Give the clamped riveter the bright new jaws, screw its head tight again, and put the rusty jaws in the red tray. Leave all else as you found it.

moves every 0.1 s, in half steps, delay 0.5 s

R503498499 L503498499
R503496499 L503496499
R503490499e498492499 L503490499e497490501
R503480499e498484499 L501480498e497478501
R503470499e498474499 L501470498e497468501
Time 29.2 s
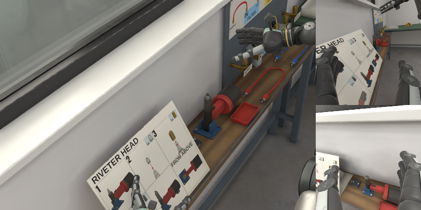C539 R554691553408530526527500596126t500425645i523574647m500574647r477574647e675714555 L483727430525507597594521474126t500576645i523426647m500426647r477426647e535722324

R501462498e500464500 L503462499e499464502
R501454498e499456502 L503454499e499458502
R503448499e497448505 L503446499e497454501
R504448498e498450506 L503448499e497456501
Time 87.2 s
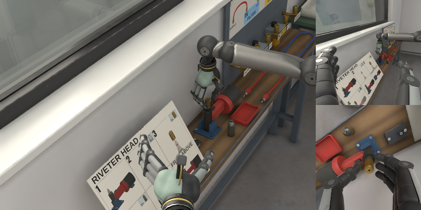C539 R527747554500600500408500461030t500475645i523522646m500523647r477522646e608692513 L496665407502507600598521497126t500576645i523426647m500426647r477426647e570660316

R503498500500608500500t500503500i500497500m500497500r500497500
R503498500500608500500t500506500i500493500m500493500r500494500
R503498500500582500500t500509500i500490500m500490500r500490500
R503500500500538500500t500504500i500495500m500495500r500495500
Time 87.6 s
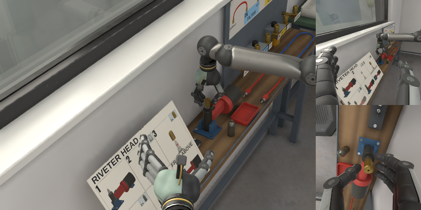C539 R528747554500600500409500542029t500476645i523522646m500523647r477522646e607692513 L496665407502507600598521497126t500576645i523426647m500426647r477426647e570660316

Rt500505500i500495500m500495500r500495500
R503498500500500500500t500506498i500498499m500496499r500498499
Rt500520491i500491496m500489495r500491496
R501500501500476500500t500529483i500486493m500483492r500486493
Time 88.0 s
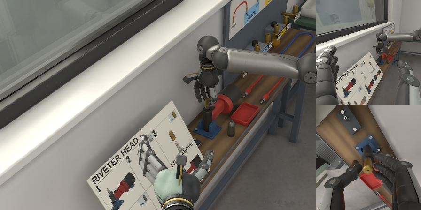C539 R528747554500600500468500595022t500479645i523518647m500519647r477519646e605690514 L496665407502507600598521497126t500576645i523426647m500426647r477426647e570660316

R501498501500432500500t500527485i500489495r500489495
R501496504501400501500t500524487i500493497m500481492
R500496506501392501500t500521489i500498500m500479492r500498500
R497496506500390500500t500520490r500500501
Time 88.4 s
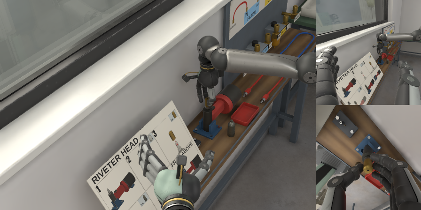C539 R528747554500600500476500597015t500483645i523512646m500516647r477513646e605690514 L496665407502507600598521497126t500576645i523426647m500426647r477426647e570660316

R497496503500390500500t500519491i500501501
R499496501499388501500t500518491r500501501
R499496501499388501500t500517492i500502501m500480493r500501501
R499496499500388500500t500515493i500502501m500481493r500502501
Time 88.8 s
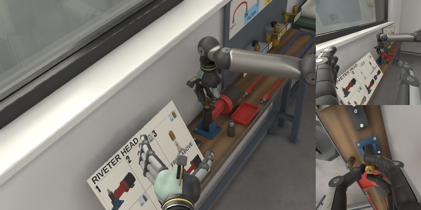C539 R528748554500600500430500571012t500488643i523500640m500518647r477501640e607691514 L496665407502507600598521497126t500576645i523426647m500426647r477426647e570660316

R500496497500390500500t500514494i500503502r500502501
R500496497500390500500t500513494m500482494r500502501
R501498499500390500500t500512495i500502501r500502501
R503498497500390500500m500483495r500502501e491498502
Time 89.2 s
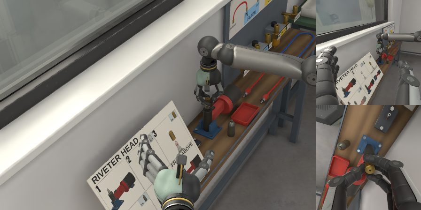C539 R528747555500600500400500497013t500487643i523501641m500518647r477501642e608692513 L496665407502507600598521496126t500576645i523426647m500426647r477426647e570660316

R504498496500390500500t500511495i500502500m500484494
R504498496500390500500t500511495r500502500
R506498497500390500500t500510496i500502501m500486495r500502501
R506498497501392499500
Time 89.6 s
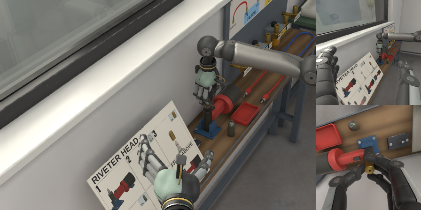C539 R527747555500600501434500425013t500487644i523503643m500518647r477503643e608692513 L496665407502507600598521497126t500576645i523426647m500426647r477426647e570660316

R507498499501390499500t500512494
R507498499499390499500m500486495
R507498502499392499500t500512495
R507498502500390500500m500487495e486482523
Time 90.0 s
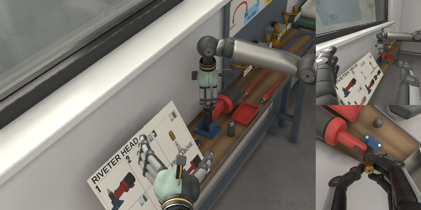C539 R527747554499600500512500401014t500485644i523505643m500517647r477505643e606691514 L495665407502507600598521497126t500576645i523426647m500426647r477426647e570660316

R507498502500390500500t500513494i500499499m500486495r500499499
R507498502500414500500t500507498m500493498
R506498503500454500500t500501500i500501500m500500501r500501500
R507498505500508500500t500499500m500501500
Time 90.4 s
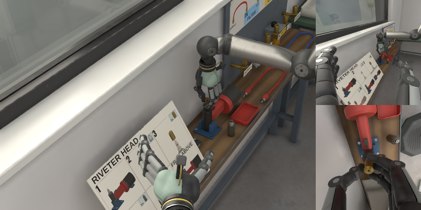C539 R527747554500600500580500441014t500485644i523506644m500516647r477507644e602688517 L496665407502507600598521497126t500576645i523426647m500426647r477426647e570660316

R506498503500564500500i500502501r500502501
R506498503500598500500t500499499i500502500m500501499r500502500
R504498502500608500500i500502500r500502500
R506500500500608500500t500496500i500506501m500505500r500506501
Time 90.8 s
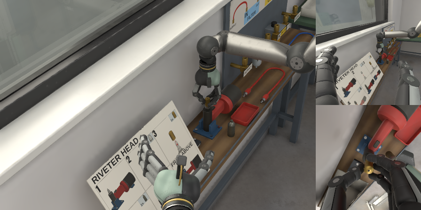C539 R527747554500600500600500506014t500484645i523505643m500517647r477506643e599684522 L496665407502507600598521497126t500576645i523426647m500426647r477426647e570660316

R506500500500608500500t500493500i500511502r500511502
R503500500500610500500t500493500i500511502m500503500r500511502
R501498501500608500500t500497500
R503498500500608500500i500505501r500505501
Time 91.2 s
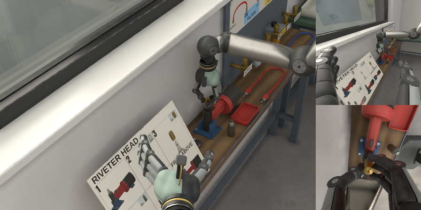C539 R527747554500600500590500456018t500482645i523507644m500518647r477508644e601686520 L496665407502507600598521497126t500576645i523426647m500426647r477426647e570660316

R503498500501608501500
R503498500501608501500t500501500
R503498503499608501500
R501498501499608501500
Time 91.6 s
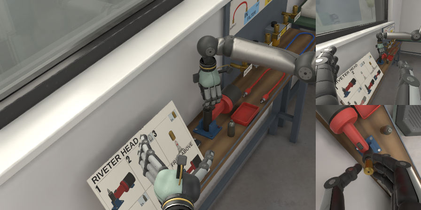C539 R528747554500600500528500404028t500476645i523518646m500522647r477518646e604690515 L496665407502507600598521497126t500576645i523426647m500426647r477426647e570660316

R503500500500608500500
R504500502500606500500
R504498502500606500500
R503498500500608500500
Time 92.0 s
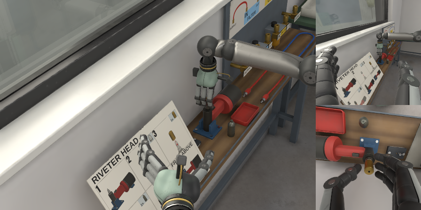C539 R528747554500600500448500415028t500476645i523521646m500522647r477521646e607692513 L496665407502507600598521497126t500576645i523426647m500426647r477426647e570660316

R501498501500610500500
R501498501500608500500
R503498500500608500500
R503500500500608500500t500503500i500497500m500495499r500497500
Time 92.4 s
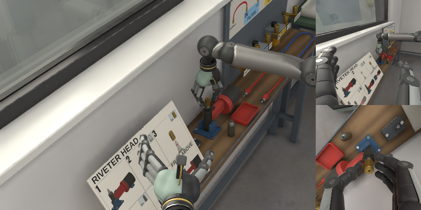C539 R528747554500600500402500481028t500477645i523521646m500522647r477521646e608692513 L496665407502507600598521497126t500576645i523426647m500426647r477426647e570660316

R503500500500608500500t500506500i500496500m500494499r500495500e477486507
R503498500500582500500t500504500i500496500m500494500
R503498500500540500500t500504500i500496500m500495500r500495500
Rt500504500i500496500m500495500r500495500
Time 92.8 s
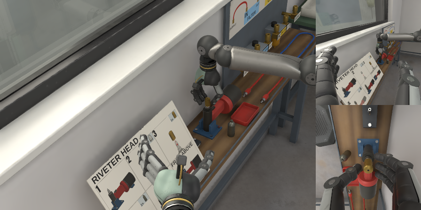C539 R528747554500600500420500560027t500477645i523521646m500522647r477521646e607692514 L496665407502507600598521497126t500576645i523426647m500426647r477426647e570660316

Rt500499500i500496500m500499500
Rt500504499i500499500m500497499r500499500
R503498500500474500500t500514494i500495498m500492497r500495497
R503498500500430500500t500523489i500491496m500487495r500490495
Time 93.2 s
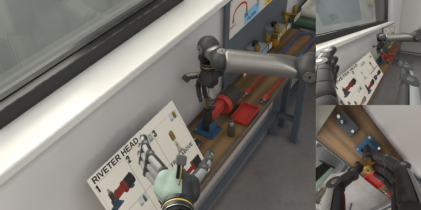C539 R528747554500600500476500597018t500481645i523517646m500516647r477517647e604690515 L496665407502507600598521497126t500576645i523426647m500426647r477426647e570660316

R501498501500402500500t500524488i500490495m500485494r500489495
R500498503501392501500i500492497m500483493
R500498503501390501500t500521490m500481493r500496499
R500496503500392500500
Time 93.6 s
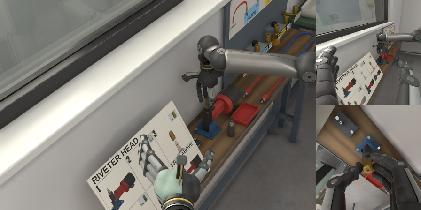C539 R528747554500600500474500597016t500481645i523514646m500515647r477513646e604690515 L496665407502507600598521497126t500576645i523426647m500426647r477426647e570660316

R499496501499392501500m500479492
R499498501499390501500t500518491
R499498499500390500500t500517492i500500501m500479492r500500501
R500496497500390500500t500516493i500501501m500480493r500501501
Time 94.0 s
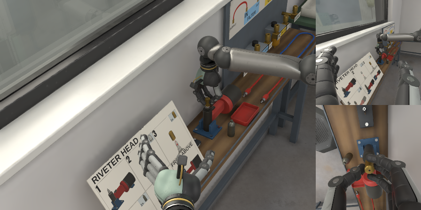C539 R528747554500600501416500555013t500487643i523504642m500517647r477502641e607691514 L496665407502507600598521497126t500576645i523426647m500426647r477426647e570660316

R500498497500390500500t500515494
R502498496500392500500t500514494i500502501m500481493r500501501
R504498496500392500500t500512495m500484495r500502501
R504498496501392499500t500511495i500503501m500486495r500503501
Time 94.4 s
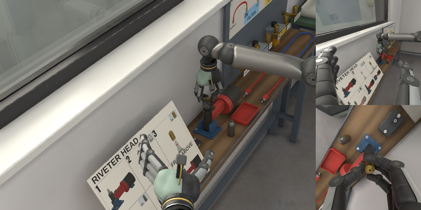C539 R528747555500600500401500486012t500487643i523502642m500517647r477501641e608692513 L496665407502507600598521496126t500576645i523426647m500426647r477426647e570660316

R506498497500390497500t500510496i500503501r500503501
R506500497499390499500t500509496i500503501m500485495r500503501
R509500498500392500500
R507498499500392500500
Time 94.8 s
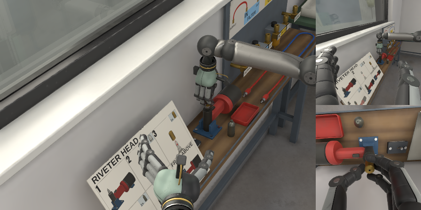C539 R527747555499600500452500412013t500486644i523504643m500517647r477502643e607692513 L496665407502507600598521497126t500576645i523426647m500426647r477426647e570660316

R508500500501390499500t500511496e485486516
R507500502501390499500t500513495i500499500r500499500
R507498502499392499500m500486495
R508498503499392499500t500514495m500485495
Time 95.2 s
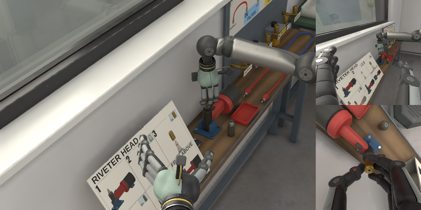C539 R527747554499600500532500405014t500485644i523507644m500517647r477506644e605690515 L495665407502507600598521497126t500576645i523426647m500426647r477426647e570660316

R507498505500416500500t500507498m500492498
R507498505500454500500t500500499i500501500m500500501r500501500
R507500505500508500500t500499500m500500499e504502499
R505500506500564500500i500502500m500501499r500502500e514514482
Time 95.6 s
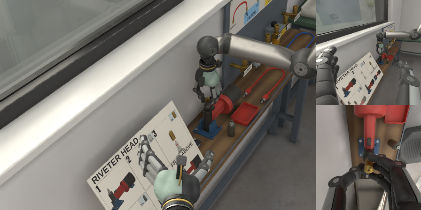C539 R527747554500600500591501460013t500485645i523507644m500516647r477506644e602688518 L496665407502507600598521497126t500576645i523426647m500426647r477426647e570660316

R506498503500598500500t500500499i500502500r500502500
R506498500500610500500t500499499i500503500m500501500r500503500
R504500499500612500500t500496499i500506500m500505500r500506500
R503498500500608500500t500493500i500510502r500511502
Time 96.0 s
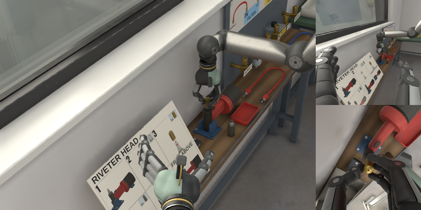C539 R527747554500600500600500507016t500483645i523507644m500517648r477506644e599684522 L496665407502507600598521497126t500576645i523426647m500426647r477426647e570660316

R501498501500608500500i500510502r500511502
R501498501500606500500t500497500i500508502r500509502
R504500502500608500500t500500501m500500499
R503498500501608501500t500501500
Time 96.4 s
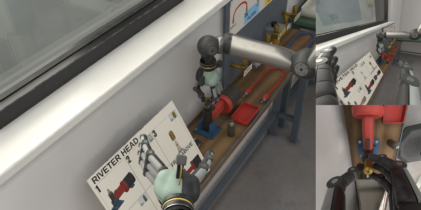C539 R528747554500600500579500438019t500481645i523509644m500518647r477508644e602688517 L496665407502507600598521496126t500576645i523426647m500426647r477426647e570660316

R503500500501608501500
R501498501499608501500
R504498502499608501500
R503498500500608500500
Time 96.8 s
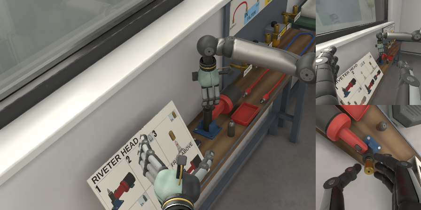C539 R528747554501600500518500402029t500476645i523519646m500522647r477519646e605690515 L496665407502507600598521497126t500576645i523426647m500426647r477426647e570660316

R504500502500608500500
R503500503500606500500
R503500500500606500500
R503498500500608500500
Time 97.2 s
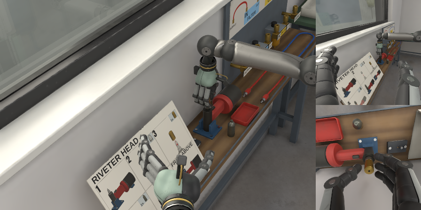C539 R527747554500600500431500427027t500476645i523521646m500521646r477521646e607692513 L496665407502507600598521497126t500576645i523426647m500426647r477426647e570660316

R503498500500610500500
R501498501500608500500
R503498500500608500500t500503500i500497500m500497500r500497500
R503498500500608500500t500505500i500496500m500494500r500496500
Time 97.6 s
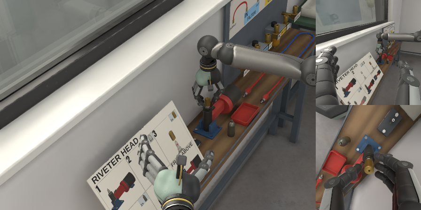C539 R528747554500600500400500501027t500477645i523521646m500522646r477521646e608692513 L496665407502507600598521497126t500576645i523426647m500426647r477426647e570660316

R503498500500584500500m500496500
R503500500500538500500t500505500i500496500m500496500r500496500
Rt500505500i500496500m500496500r500496500
Rt500502500i500496500m500496500r500496500
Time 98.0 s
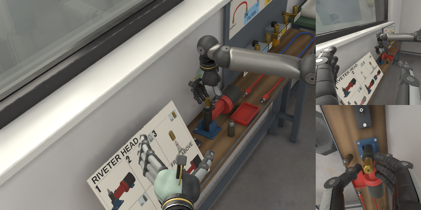C539 R528747554500600500434500575027t500477645i523521646m500521646r477521646e607691514 L496665407502507600598521497126t500576645i523426647m500426647r477426647e570660316

Rt500504499i500499500m500498500r500499500
R501498501500476500500t500513494i500495498m500493497r500495498
R501498501500432500500t500522489i500491496m500488495r500491496
R503498503501402501500t500525487i500490495m500487494r500490495
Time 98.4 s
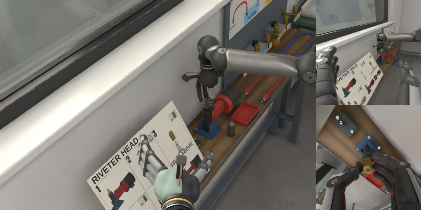C539 R528747554500600500477500597017t500481645i523516646m500517646r477516646e605690515 L496665407502507600598521497126t500576645i523426647m500426647r477426647e570660316

R503496503501392501500i500492497m500485494r500492497
R501496504500390500500t500521490m500483494
R498496504499392501500m500481493
R498496504499392501500m500480492
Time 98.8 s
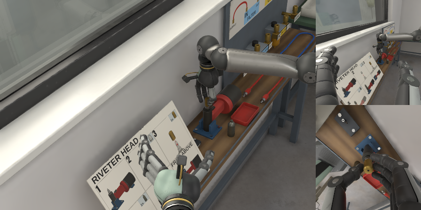C539 R528747554501600500462500593014t500484644i523512645m500516647r477512645e605690515 L496665407502507600598521497126t500576645i523426647m500426647r477426647e570660316

R499496501500390500500t500519491m500480493
R499496501500390500500t500518492i500500501m500481493r500500501
R499496499500390500500t500516492i500501501r500501501
R499496499500390500500t500515493m500482494r500502501
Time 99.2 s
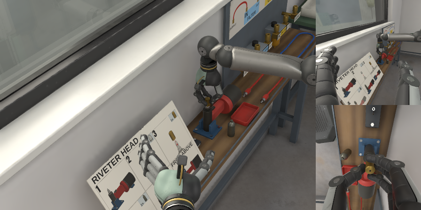C539 R528747554501600500407501537013t500488643i523503642m500518647r477503642e608692514 L496665407502507600598521497126t500576645i523426647m500426647r477426647e570660316

R500496497500392500500t500514494i500502501m500483494r500502501
R502496496499392501500t500512495i500503501r500503501
R503498497500390500500t500511495m500484495e491496502
R504498496500390500500t500511495i500502501m500485495r500502501
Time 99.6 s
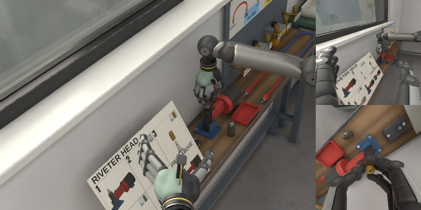C539 R528747555500600500410500457013t500488644i523503642m500518647r477503642e608692513 L496665407502507600598521496126t500576645i523426647m500426647r477426647e570660316

R504498496500390500500t500510496i500502501r500502501
R506498497500390500500m500487496
R507498499500390500500t500511495
R507498499501390499500
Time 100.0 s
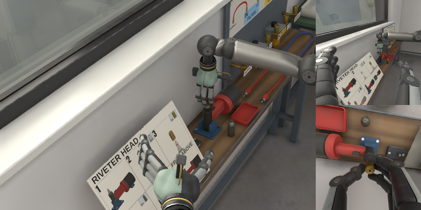C539 R527747555500600500470500404013t500487644i523505643m500518647r477505643e606691514 L495665407502507600598521497126t500576645i523426647m500426647r477426647e570660316

R507498499501392499500t500511495i500501500
R506498500499390499500m500489496r500501500
R507498502499392499500
R507498502500412500500t500506498m500494498
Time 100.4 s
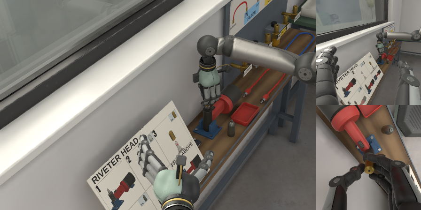C539 R527747554499600500551501414014t500485645i523506644m500517647r477507644e604690515 L495665407502507600598521497126t500576645i523426647m500426647r477426647e570660316

R507498502500452500500t500500501m500499500r500499500
R507498505500508500500t500499500m500501500r500499500e503502497
R506498503500564500500i500501500r500501500e512514481
R506498500500598500500t500500499m500501500r500502500
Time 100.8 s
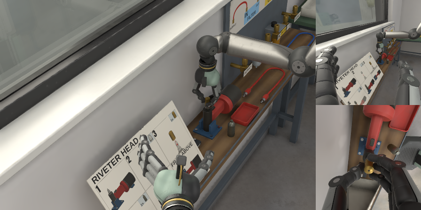C539 R527747554500600500598500478014t500485645i523507644m500516647r477507644e600686519 L496665407502507600598521497126t500576645i523426647m500426647r477426647e570660316

R506498500500608500500t500500499i500502500m500502500
R504500502500610500500t500496499i500506501m500505500r500506501
R504500502500610500500t500494499i500510502m500505500r500510502
R503498500499608501500i500510502m500503500r500510502
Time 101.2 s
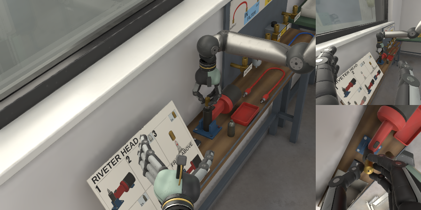C539 R527746554500600500600500495017t500483646i523507644m500517647r477507644e599685521 L496665407502507600598521497126t500576645i523426647m500426647r477426647e570660316

R503498500499608501500t500497500i500508501m500500499r500508501
R503500500500606500500i500505501r500505501
R501498501500608500500
R503498503500610500500
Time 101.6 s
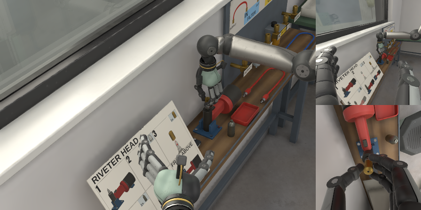C539 R528747554500600500565500424022t500480645i523511645m500520647r477511645e603688516 L496665407502507600598521497126t500576645i523426647m500426647r477426647e570660316

R503498500500608500500
R503500500500608500500
R503500500500606500500
R504498502500608500500
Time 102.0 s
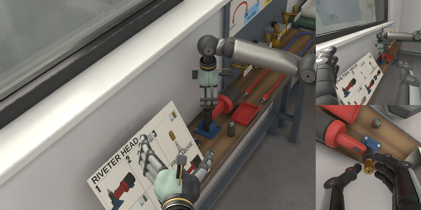C539 R528747554500600500487500401027t500476645i523520646m500521646r477520646e606691514 L496665407502507600598521497126t500576645i523426647m500426647r477426647e570660316

R504498502500608500500
R501498501500608500500
R501500501500608500500
R503498500500608500500
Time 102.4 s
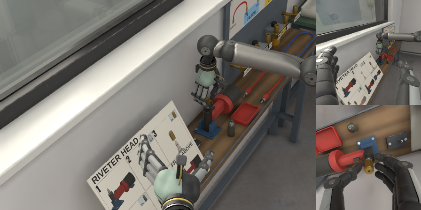C539 R528747554500600500418500443027t500476645i523521646m500521646r477521647e607692513 L496665407502507600598521497126t500576645i523426647m500426647r477426647e570660316

R503498500500608500500
R503498500500606500500t500503500i500497500m500497500r500497500
R503498500500608500500t500507500i500495500m500496500r500495500
R501498501500584500500t500510500m500496500
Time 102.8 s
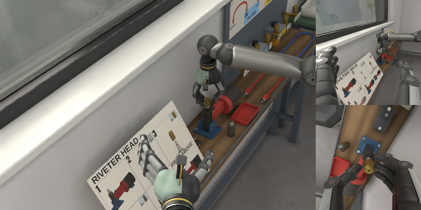C539 R528746554500600500402500522027t500476645i523521646m500521646r477521647e608692513 L496665407502507600598521497126t500576645i523426647m500426647r477426647e570660316

R503500500500538500500t500505500i500495500m500496500r500495500
Rt500499500i500495500m500496500r500495500
Rt500499500m500496500
Rt500507498i500499499m500498499r500498499
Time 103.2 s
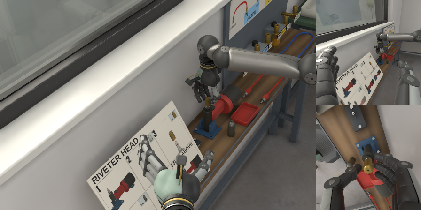C539 R528746554500600500451500587025t500477645i523520647m500520646r477520647e606691514 L496665407502507600598521497126t500576645i523426647m500426647r477426647e570660316

R501498501500476500500t500513495i500497498m500496498r500497498
R501498501500434500500t500511497i500498499m500498499r500498499
R503498503500404500500t500509497m500497499
R503498503501394501500m500495499
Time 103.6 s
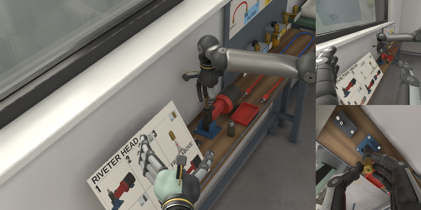C539 R528746554500600500477500597017t500481645i523514647m500516647r477514647e605690515 L496665407502507600598521497126t500576645i523426647m500426647r477426647e570660316

R500498503501394501500t500509497i500499500m500493498r500499500
R500498503500396500500t500509496i500498499r500498499
R501498501500394500500t500510496m500492497
R500498500500394500500t500511496i500498499r500498499
